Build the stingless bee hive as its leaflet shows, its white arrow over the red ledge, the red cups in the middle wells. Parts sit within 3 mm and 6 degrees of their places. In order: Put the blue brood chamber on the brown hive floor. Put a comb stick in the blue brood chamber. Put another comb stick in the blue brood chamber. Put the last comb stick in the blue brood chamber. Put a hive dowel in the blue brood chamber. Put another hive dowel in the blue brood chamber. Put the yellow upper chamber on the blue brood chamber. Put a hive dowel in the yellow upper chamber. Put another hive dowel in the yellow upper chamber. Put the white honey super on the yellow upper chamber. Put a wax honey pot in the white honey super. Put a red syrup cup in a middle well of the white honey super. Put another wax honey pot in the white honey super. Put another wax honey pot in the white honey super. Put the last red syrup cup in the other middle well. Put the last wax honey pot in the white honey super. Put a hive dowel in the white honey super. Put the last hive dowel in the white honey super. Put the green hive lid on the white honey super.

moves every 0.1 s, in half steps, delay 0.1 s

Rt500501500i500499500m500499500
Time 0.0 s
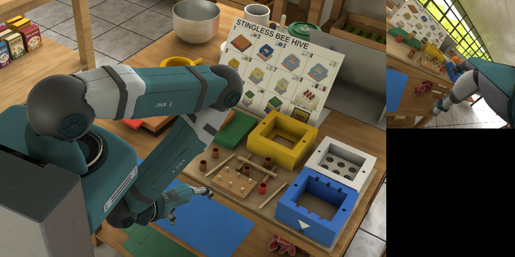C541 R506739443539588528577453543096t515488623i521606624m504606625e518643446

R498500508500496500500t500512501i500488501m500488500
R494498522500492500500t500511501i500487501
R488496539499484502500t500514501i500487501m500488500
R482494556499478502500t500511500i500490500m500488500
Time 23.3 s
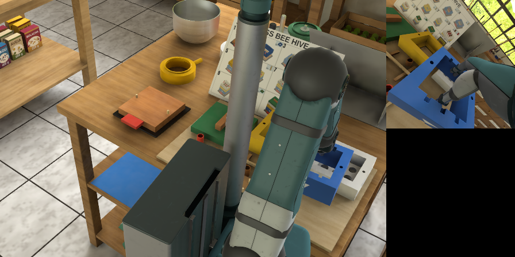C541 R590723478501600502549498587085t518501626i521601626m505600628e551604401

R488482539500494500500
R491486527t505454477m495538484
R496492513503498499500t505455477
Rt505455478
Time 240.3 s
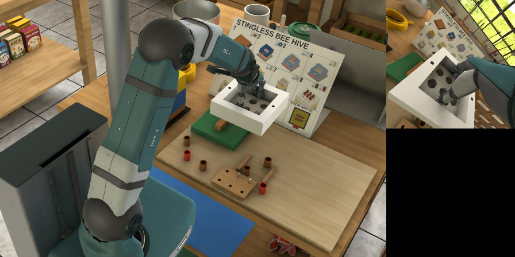C541 R540705521502600501555498584087t517501626i521606624m504599628e484607432

B423500500
Rt505454476 B423500500
B424500500
Rt504455477i499500500 B426500500
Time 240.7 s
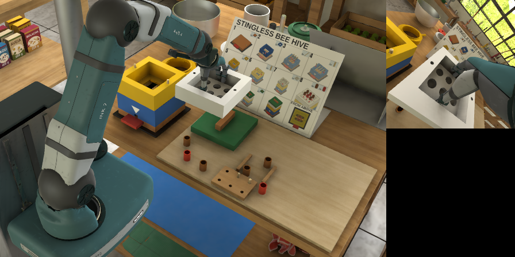C541 R515705539502600501555498584087t517501626i522606624m504599628e458607450

Rt503455477 B428500500
Rt503455477 B431500500
Rt503455477m496539484 B435500500
B439500501
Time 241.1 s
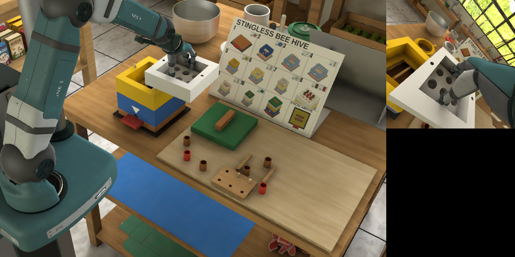C541 R491705556502600501555498584087t515501626i521606624m504600628e435607467

B444500500
Rt504455477 B449500500
Rm496537483 B455500500
Rt504455477 B460500500
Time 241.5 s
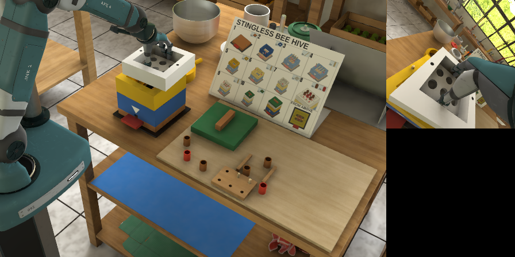C541 R473705568502600501555498584087t514501626i521606624m504600628e417607479

Rm496537484 B467500500
B474500500
Ri501500500 B481500500
Rt505456478m497539484 B488500500
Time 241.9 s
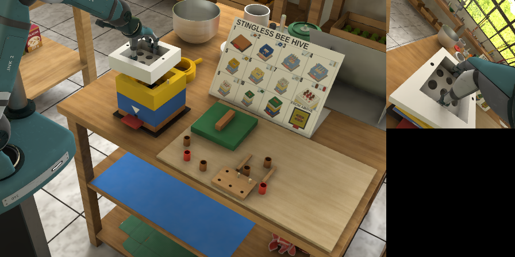C541 R464705575502600501555498584087t513500626i521605624m504599627e408607486

B494500500
hold
Rm498539484
hold
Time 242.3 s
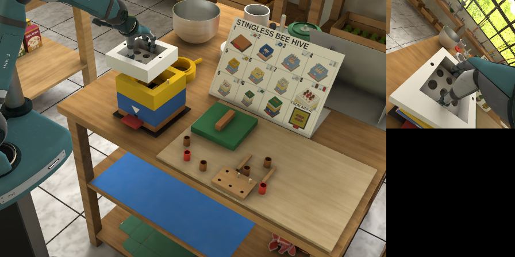C541 R463705576502600501555498584087t513500626i522605624m504599628e406607487

hold
R498500499
hold
hold
hold
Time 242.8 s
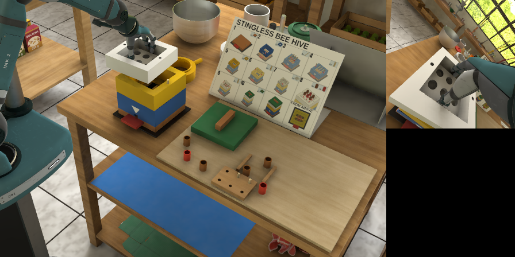C541 R462706576502600501555498584087t513500626i522605624m504599628e406607487

hold
R501496498
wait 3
Rt505456479
hold
hold
Rt505456479
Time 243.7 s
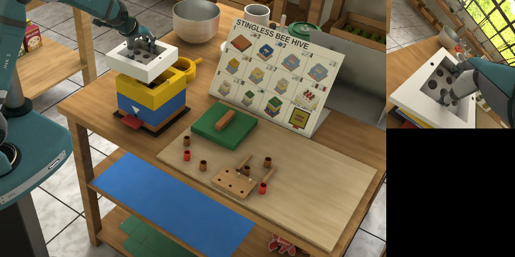C541 R463705575502600501555498584087t514501626i522605624m504600628e406607487

R504496497
R514494489500504500500t505456478
R525492481502508501500
R531496477502510501500t506455478
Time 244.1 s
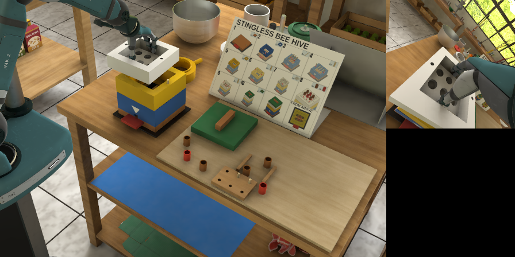C541 R465705574502600501557498582087t513501626i522605624m504600628e407607486

R531502477499510502500m497538484
R523510485499506502500
R512512490500504500500
R505508494m497537484
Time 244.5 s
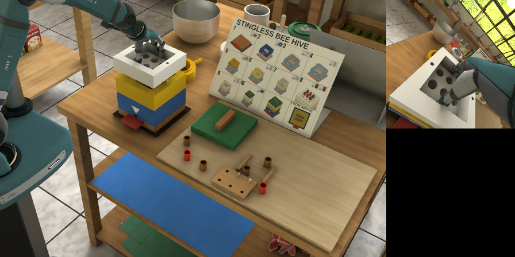C541 R470707571501600501561499579087t514501626i522605624m504600628e409608486

hold
hold
hold
hold
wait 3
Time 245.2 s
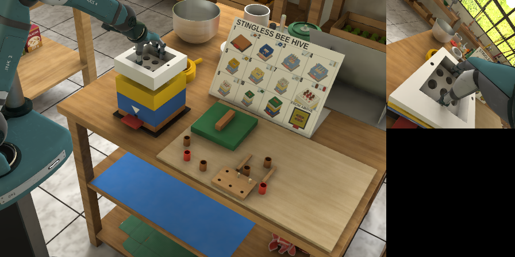C541 R470708570501600501561499579087t514501626i522605624m504599628e409608486

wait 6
R498500499
R499502497498498499500
R499506497
R501506498t505455478
R500508500
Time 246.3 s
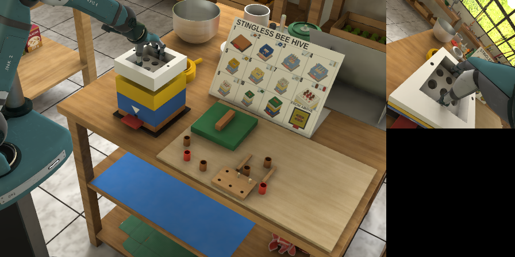C541 R470709570501600500561499580087t514501626i522605624m504599628e410608486

R500508500m496538484
R498508499
R499508497
R501508498
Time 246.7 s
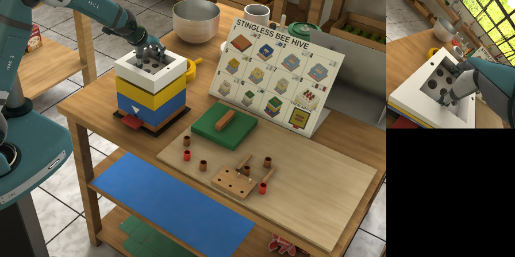C541 R470711570501600500561499580087t514501626i522605624m504599628e410609487

R501508498t505455477
R500506500m497538484
R498506499
R498504499m497538484
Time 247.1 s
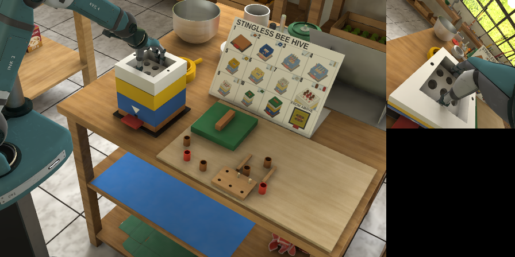C541 R470713570501600500561499580087t514500626i522605624m504599628e411610488

hold
R498500499500500500500
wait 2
Rm498538484
hold
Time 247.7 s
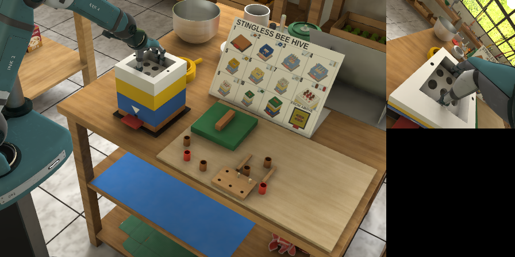C541 R470713570501600501561499580087t514501626i522605624m504599628e411610488

Rt505456478
hold
hold
R500500500
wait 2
Rt503471489i500496501m498524491
R501500503t502494497i499492501m499500497
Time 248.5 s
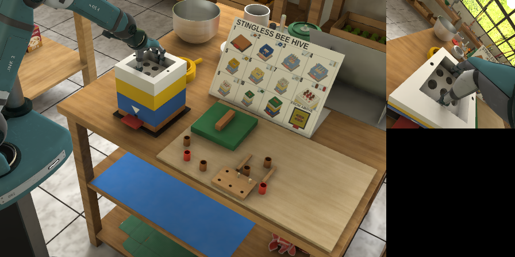C541 R470713570501600501561499579086t514501626i522604625m505599627e411610488

Rt501499498m499495498
R501500503t501496498i500495500m500498499
R501500503t500499499i500495500m500499500
Rt500497499i500499500
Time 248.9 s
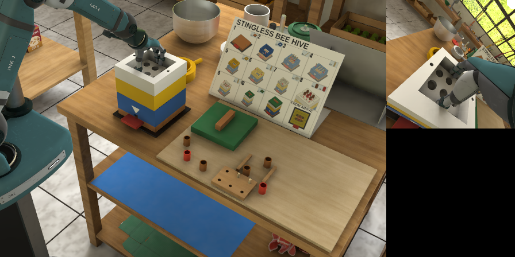C541 R470713571501600501561499580077t515502625i521595625m504592626e411610488

Rt500508500i500494501m500497500
Rt501518500i500489501m500494499
Ri500488501
R500498500t500493499i500502499m500503500
R500492500
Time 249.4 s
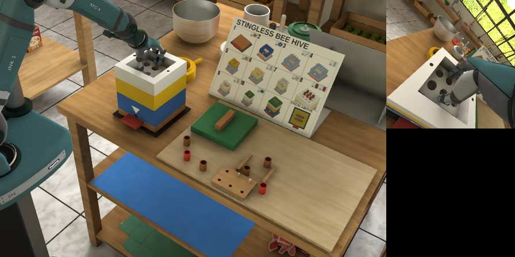C541 R470714571501600501561499580054t516517625i521584626m504587625e411610489

hold
hold
R500498500t500498500
R500500500m500501500
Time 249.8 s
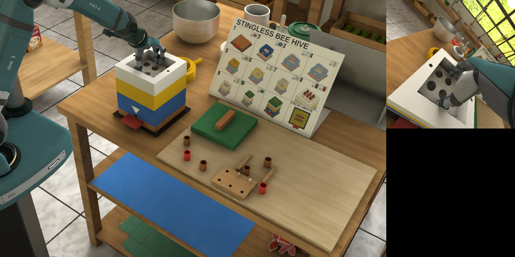C541 R470713571501600501561499580075t515502624i521592625m504591625e411610488

hold
R500500500m500502500
R500494500
R500486500t500502500i500499500m500500499
R500472500501500498500t500507501i500495501m500498500
R500462500t500513501i500492501m500495500
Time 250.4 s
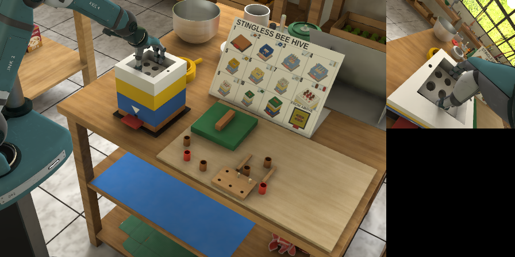C541 R470711571501600501561499580075t515502624i521591625m504592625e410609487

R500460500t501516500i500489500m500494500
R500466500t500498499i500502499m500499500
R500474500t500492499i500504499
R500482500i500506500
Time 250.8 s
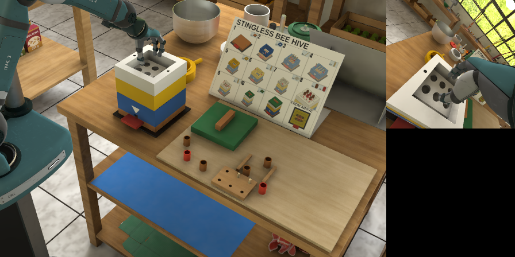C541 R471703571502600501560498580059t515512625i521585625m504588625e408607485

hold
hold
hold
hold
hold
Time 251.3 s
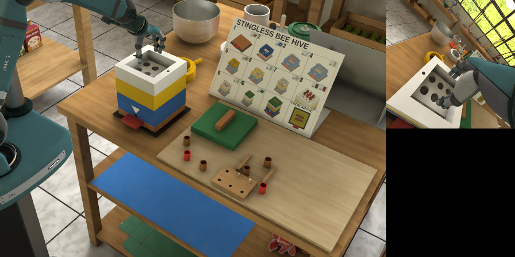C541 R470702571502600501560498580069t515505624i521589626m504589625e408607484

R498500499
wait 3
Rt500499500i500501500m500498500
Rt500495501i498506501m500484494
Rt500489500i496511500m501466479
Rt500486499i495513498m502459458
Rt500488498i496510497m501474460
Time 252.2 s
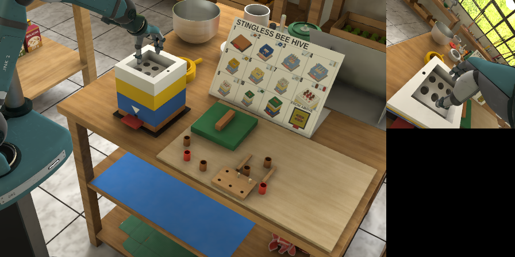C541 R470702571502600501560498580068t515497625i518598626m505563612e408607484

Ri498506498m501489475
Rm501497491
Rm501499494
hold
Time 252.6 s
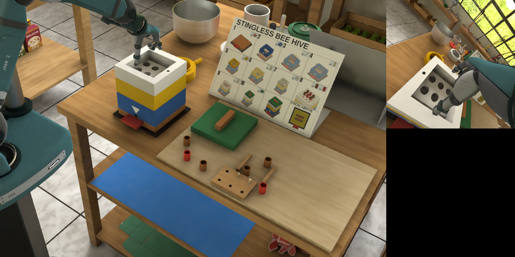C541 R470702571502600501560498580072t515488623i516606624m506544578e408607484

Rm500500497
hold
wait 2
R508498488500504500500t500516502i500483502
R519496474500506500500t500518502i500482502
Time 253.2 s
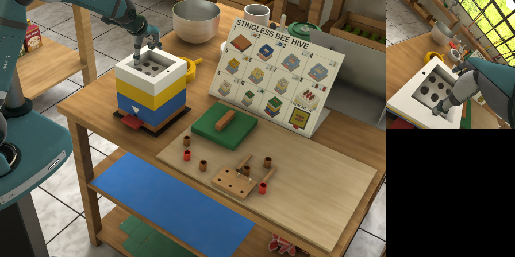C541 R470702571502600501561498580071t515488623i516605624m506544574e408606484

R533494454500510500500i500485501
R543496439500514500500t500511500i500489500
R554500426503518499500t500511500i500489500
R561502421503520499500t500512500i500489500
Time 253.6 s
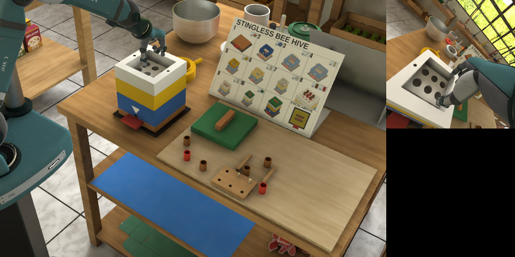C541 R478701561502600501567498574041t515508625i516584626m506544574e409605479

R557510423501518498500t500502500i500499500
R551524431501516498500t501511499i501490499m500500498
R544546441501514498500t500502500i500497500m499500500
R539568448500512500500t500503500m500500501
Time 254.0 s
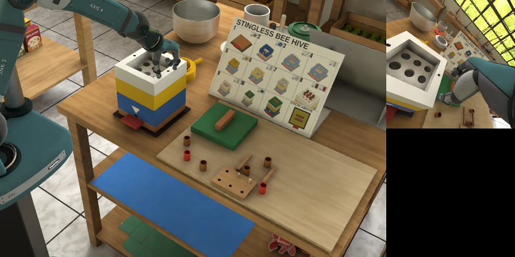C541 R489704547503600503576496565026t515518624i516574625m506544574e412605476

R536586453500512500500t500505499i500494499m500500501
R533594454501512498500t500501500i499500500
R533598456501510498500
R530594457501510498500
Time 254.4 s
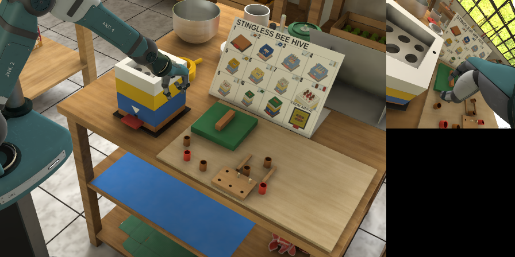C541 R496722538503600503581495558022t515521624i516572625m506544574e422611479

R529588458501510498500
R526576464501508498500
R521564470500506500500
R517552475500506500500
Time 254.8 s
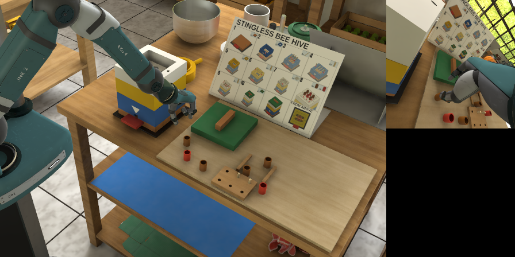C541 R501739530504600503585495553024t515520625i515574626m506544574e432619482

R511536481
R509524486
hold
R502504496500500500500
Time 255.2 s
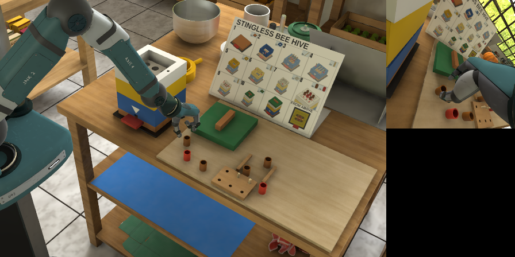C541 R503747527504600502586495551024t515520625i515574626m506544574e436623483

hold
hold
R503512499
R503524499
R503528499
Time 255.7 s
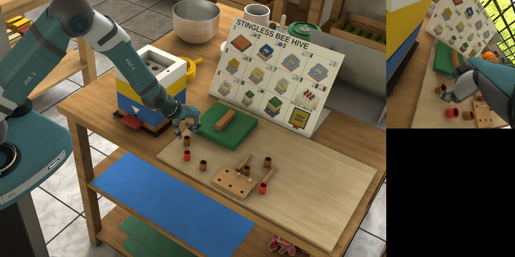C541 R504748527504600502586495551024t515520625i515574626m506544574e437624483

R501524498
R499514497
hold
hold
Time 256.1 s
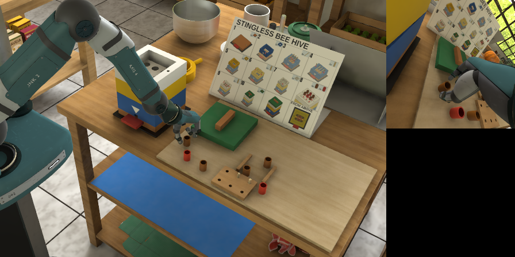C541 R504752527504600502586495551024t515520625i515574626m506544574e439626484

Rt500505500i500494500
hold
Rt500505500i500494500
Rt500505500i500494500
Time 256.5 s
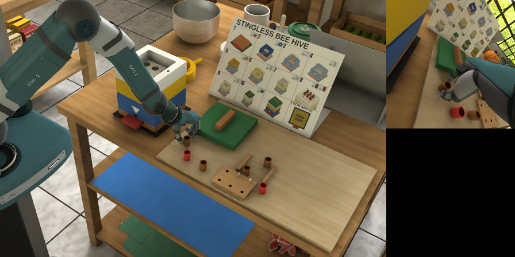C541 R504752527504600502586495551017t515524625i515568626m506544574e439626484

Rt500505500i500494500
Rt500505500i500494500
R500500500t500505500i501494500
Rt500501499i500498499
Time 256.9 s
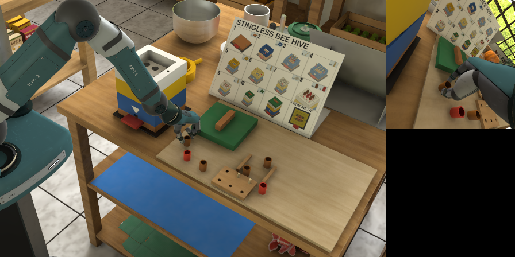C541 R504752527504600502586495551010t515529625i515563626m506544574e439626484

Rt500505498i501494498m500500499
Rt500508497i501491497m500500497
Ri501492498
Rt501508498m500500497
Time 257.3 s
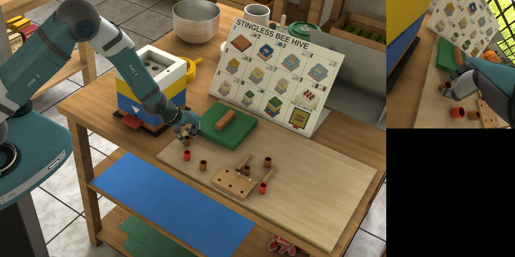C541 R504752527504600502586495551009t515529624i516561625m506544572e439626484

Rm500500497
Rm500500497
hold
Rm500500497
R500494500
R500486500
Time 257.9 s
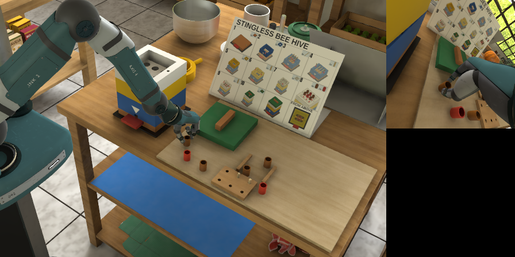C541 R504752527504600502586495551009t515529624i515561625m506544568e439626484

R496474503m500500497
R495464506
R490446515500496500500
R483428525500494500500m500501498
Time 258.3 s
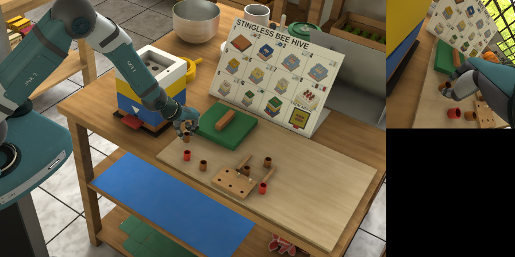C541 R503747528504600503586495551009t515529624i515561625m506544565e435622483

R477412533500492500500
R473402538500490500500
R471398542500490500500
R472398544500490500500
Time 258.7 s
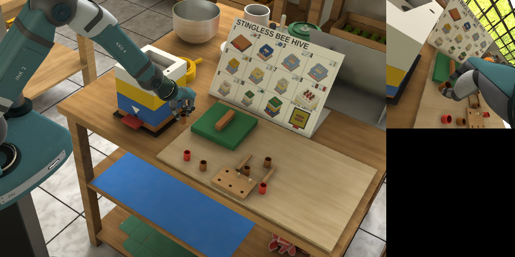C541 R499728534505600503582494556009t515529624i515561625m506545563e423612479

R472398544500490500500
R472398544499490502500
R471408542499490502500
R471422542500490500500
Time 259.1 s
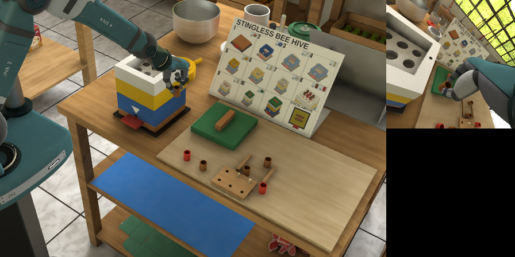C541 R493707543504600503578495562009t515529624i515561625m506545563e413605475

R468444549500490500500
R463464558500488500500
R453482573500484500500
R445494587500482500500
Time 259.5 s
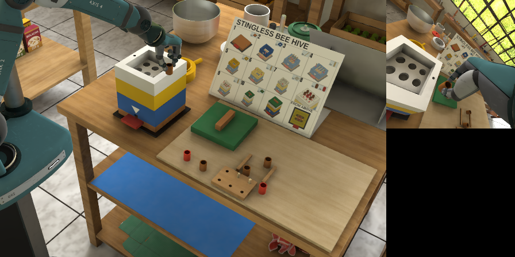C541 R486697553504600503573495569009t515529624i515561625m506545563e409604477

R440500591500480500500
R441500589500482500500
R446502578502484501500
R454506567502486501500
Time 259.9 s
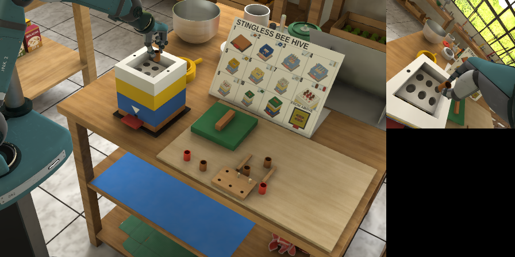C541 R475696571504600504563495578009t515529624i515561625m506545563e408606484

R465516550500490500500
R474526534500494500500
R484540519502496501500
R491548509
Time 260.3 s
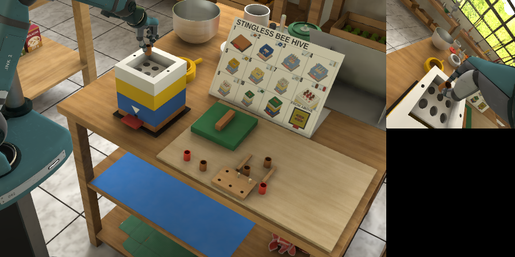C541 R469700580503600504557495582009t515529624i515561625m506545563e409609489

R496542503
R500530500
R500514500
hold
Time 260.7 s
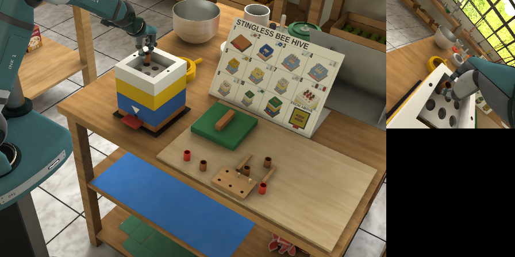C541 R468708581503600504557495582009t515529624i515561625m506545563e410611491

hold
hold
R498502499500498500500
R497504496499498497500
R497508496
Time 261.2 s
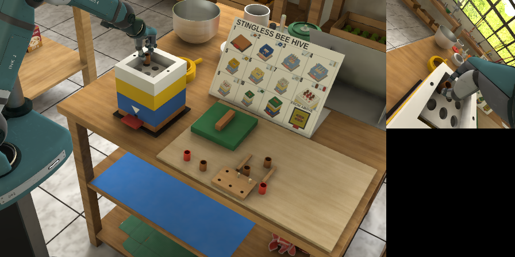C541 R468709581504600504556495582009t515529624i515561625m506545563e410611491

R498508499
R500510500
R500510500
R500512500
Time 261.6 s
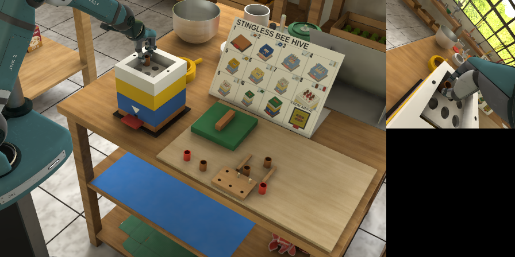C541 R468711581504600504556494582009t515529624i515561625m506545563e411611492

R500510500
R500508500
hold
Rt502508499
